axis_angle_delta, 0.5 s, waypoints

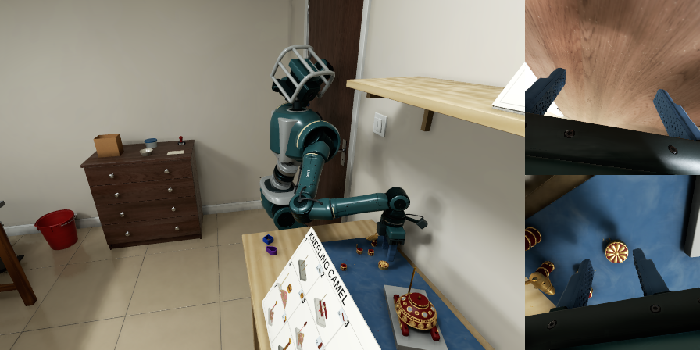R 172 -586 76, 1 0 -100, -30 -95 -1, 50. L 214 455 408, 82 16 -55, 17 -98 -3, 110. Base. Camera -394 -1270 733, 17 89 -41, 98 -20 -3

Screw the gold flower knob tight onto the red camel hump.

right position: -0.9 -0.3 -4.7
base: 0.0 0.0 0.0
